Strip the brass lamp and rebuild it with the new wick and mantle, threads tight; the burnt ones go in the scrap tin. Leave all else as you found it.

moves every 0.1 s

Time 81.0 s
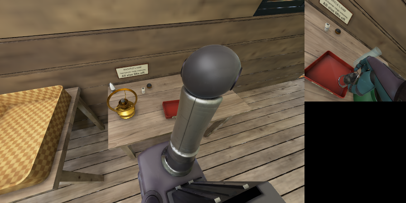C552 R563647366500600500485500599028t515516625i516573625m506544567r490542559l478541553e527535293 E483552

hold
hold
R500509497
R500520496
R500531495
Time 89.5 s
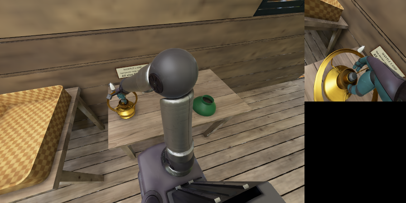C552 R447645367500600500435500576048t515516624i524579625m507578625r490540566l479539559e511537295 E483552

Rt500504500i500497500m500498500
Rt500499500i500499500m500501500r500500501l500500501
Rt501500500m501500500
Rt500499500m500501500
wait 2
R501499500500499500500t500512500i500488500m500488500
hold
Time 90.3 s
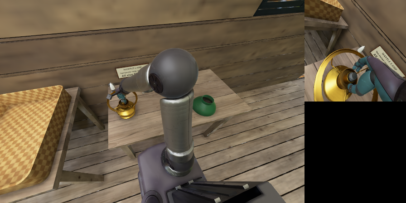C552 R447645367500600500435500576042t515518625i524574625m506575625r490540566l479539560e511537295 E483552

Rt500512500i500488500m500488500
Rt500504500
Rt500503500i500496500m500495500
Rt500502499i499498499m500499499r500500499
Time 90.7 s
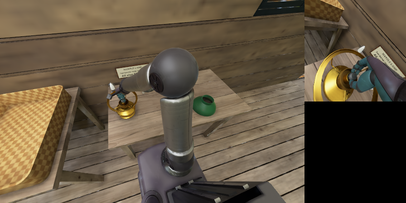C552 R447645367500600500435500576021t515528625i524564626m506564626r490540566l479539560e511537296 E483552

Rt501507498i499497499m500498499r500500498l500500498
R502499499500499500500r500500497
R502494499t501507498i500496499m500497499r500500497l501500497
R502487499t500505499r500500497
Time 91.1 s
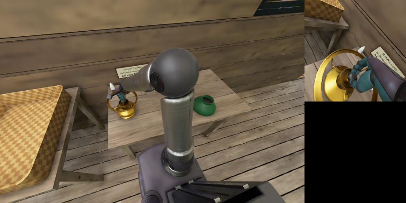C552 R447645367500600500434500575017t515531624i524562625m506563625r490540564l479539558e511537296 E483552

R501476500t500505499i500496499m500496499r500500497l501500498
R503467500500502500500t500507499i499496499r500500497l500500498
R508459504500506500500t500506499r500500497l500500498
R516456510500511500500m499496498l500501498
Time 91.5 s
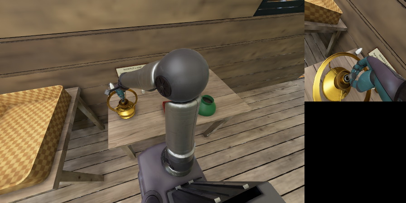C552 R448635368500600500436500577016t515531624i524562625m507562625r490540560l479540555e514535290 E483552

R529462519500519500500t501507498m499495498r500501498l500501498
R541473528500525500500i500496499l500501498
R552489535500531500500
R558504540500534500500r499501499l500501499
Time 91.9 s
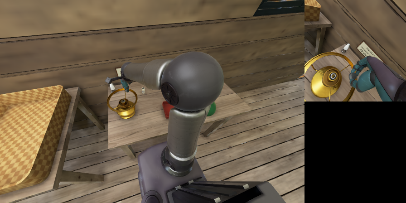C552 R460626376500600500457500590016t515531624i524561625m506562625r490541558l478541552e516534285 E483552

R560517542501536500500e479505510
R559527541501536499500t500508498i499496499m500495498r500501499l500501499
R557534539501536499500t500510498i499495499m500494498r500501499
R555540538501536499500
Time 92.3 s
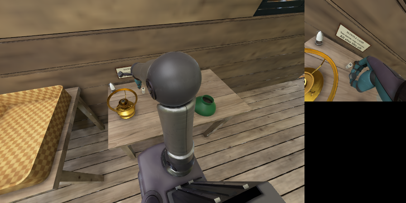C552 R479633390500600499498501600015t515531624i524561625m506562625r490542557l478542551e508537290 E483552

R552545536501537500500t501510497m500493497r500501499
R549550533501537500500t501510497i499494498
R545554530500537500500t501508498i499495499m500494498
R541559527500536499500t501507498i499496499
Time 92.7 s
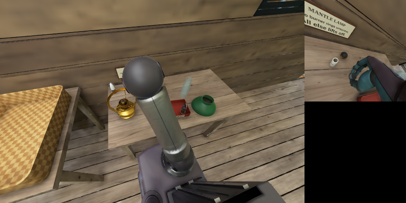C552 R496650401500600500540501592015t515531624i524561625m506562625r490543556l478542551e492546303 E483552

R534562522501533499500
R527563518501529499500t501506499m500495498
R518555511501521500500i499497499m500496498r500500501l501499501
R511545506t500505499i500498499r500500502
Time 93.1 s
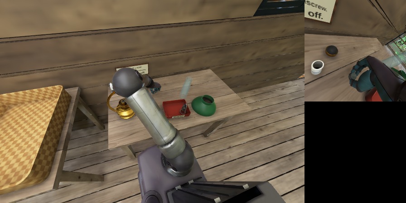C552 R506670408500600500569500573016t515530624i524561625m506561626r490543556l478542551e479563317 E483552

R505531502501505500500t500504499i500498500m500497498r500499502l501499502
R502520499500502500500r500499502l500499502
R501510499i499499500r500499502l500499502
Rt500503499m500498499r500500502l500499502
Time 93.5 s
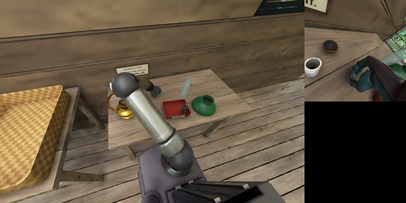C552 R507679408500600500572500569016t515530624i524561626m506561625r490541559l478540554e476570321 E483552

Rr500500502
Rt501505499i500498499m500497499l501500501
Rt501508498i500497499m500496498
Rt501512497i499495499m500494498r500501498l500501498
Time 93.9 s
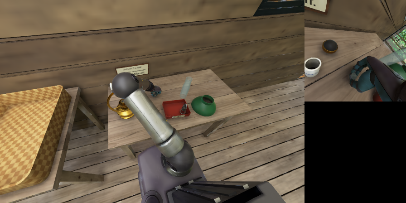C552 R507679409500600500572500569016t515530624i524560625m506561625r490541561l479540555e476570321 E483552

Rt501506499i499498500m500497499r500500499l500500499
R500501499500499500500t500499500i500501500m499500500r500500501l500500501
Rt500497500i500502500m500502500l500499501
Rt500495500i500505500m500505500r500500501
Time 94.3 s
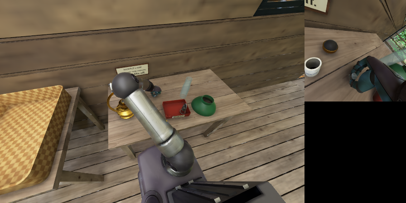C552 R507679409500600500572500569019t514528624i524562626m506562625r490542561l478540555e476570321 E483552

R501497499500499500500t501489500i500513500m501512500r500499501l500500501
R501490499t501476500i501523500m500523500r500500502l500500502
R501477499t501470500i500532499m500529500r500500502l500500503
R500465499t500476500i500523500m500525500r500500502
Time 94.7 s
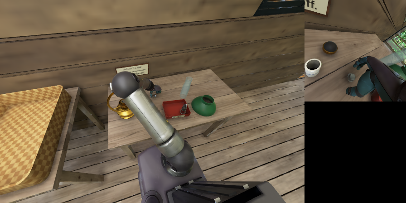C552 R507675408500600500571500570076t515500625i524592626m506591626r490541563l478539558e476568320 E483552

R496450497500503500500i499514499r500500502
R491438493500508500500l501500501
R484429488500512500500r500499501
R477427482500515500500r500499501l500500501
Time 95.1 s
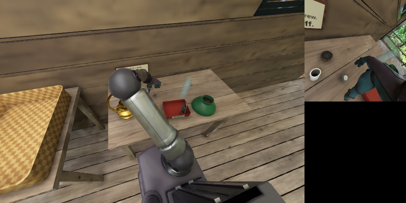C552 R503655406500600500578499563093t515493624i523600625m506600625r490541565l479539559e479559311 E483552

R470429477500516500500
R463433472500517500500
R457438468499517500500
R451444464499517500500
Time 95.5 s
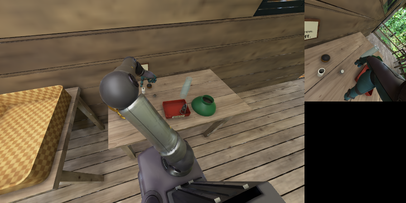C552 R490632397500600501588500547093t515493624i523601625m506600625r490540566l478539559e479553299 E483552

R446452460499517500500
R443459457500517500500
R439468455500517500500
R437478454499517500500
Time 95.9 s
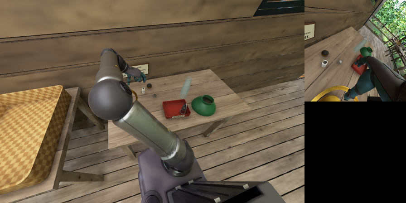C552 R471619383500600501596500528093t515493624i523601625m506600625r490540566l478539559e475552291 E483552

R437493454499517500500
R442510457499516500500
R452528464500514500500
R466543474499510500500
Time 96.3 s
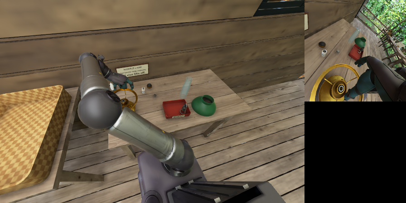C552 R452623370501600501599499511093t515493624i523601625m506600625r490540566l478539559e468558288 E483552

R480547484499507501500
R491542492
R497529496
R500515499
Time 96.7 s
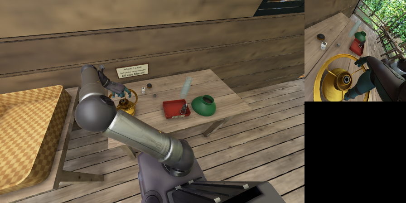C552 R448636367500600500600500506093t515493624i523601625m506600625r490540566l478539559e463563288 E483552

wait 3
R501499499
hold
hold
R501507499
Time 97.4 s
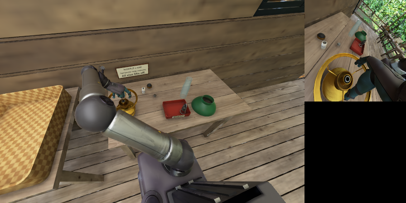C552 R448637367500600500600500507093t515493624i523601625m506600625r490540566l478539559e463564288 E483552

R501515499
R502524499
R502529499
R502532499
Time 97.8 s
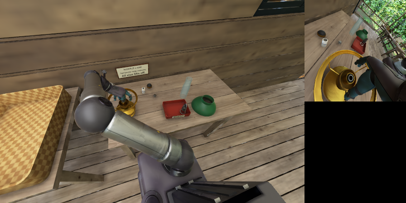C552 R448645367500600500600500507093t515493624i523601625m506600625r490540566l478539559e461566288 E483552

R501531499
R501525500
R501518500
R501510500
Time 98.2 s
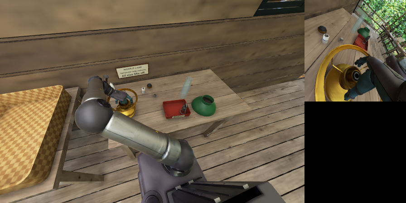C552 R448653367500600500600500507093t515493624i523601625m506600625r490540566l478539559e459569289 E483552

R501504499
hold
hold
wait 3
Rt500511500i500487500m500488500
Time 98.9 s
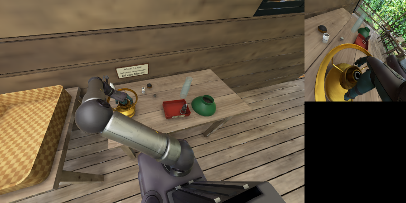C552 R448654367500600500600500507093t515493624i523601625m506600625r490540566l478539559e458570290 E483552

R501499499500499500500
Rt500509499i500488500m500488500
Rt500505500m500490500
R502500500501499500500t500501500i500499500m501500500
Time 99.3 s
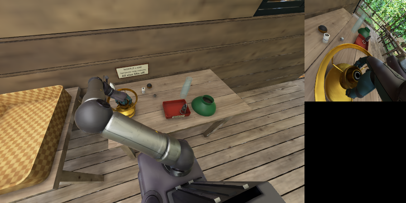C552 R448654367500600500600500507070t515502624i523588625m506587626r490540566l478539559e458570289 E483552

R501500500501498500500t500519500i500491500m500493499r500500499l501500499
R501502499500492500500t502537496i499483499m500485497r500500497l501500497
R501504500500485500500t503548490i499476497m499478495
R502504500500474500500r500500497l501500497
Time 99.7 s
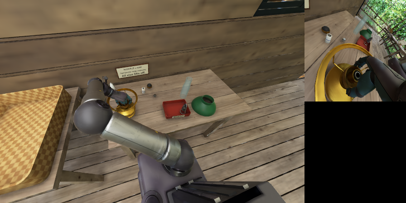C552 R448654367500600500599500515067t515505625i524587625m506587625r491540563l479539557e459569288 E483552

R502504500500464500500t504548489i498475497m500477495r500500497
R502504499500455500500l500500498
R502503499500450500500r499500497l500500498
R501502499500448499500
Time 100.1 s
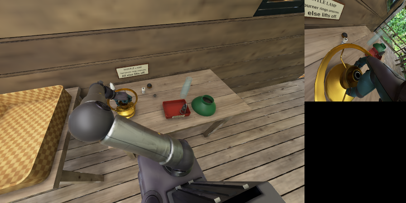C552 R448654368499600500582500558066t515505625i524586625m506586625r490540560l479540554e464561281 E483552

R502501499500447499500r500501497l500501498
R502500499500448499500
R502499499500449500500
R502499499500450500500r499501499l500501499
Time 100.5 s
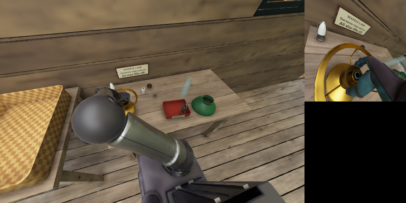C552 R448654367500600500535500594066t516505625i524586625m506586625r490541557l479540552e475550278 E483552

R502499499500452500500
R502499499500454500500
R502499499500456500500t502548489r500501499l500501499
R502499499500460501500
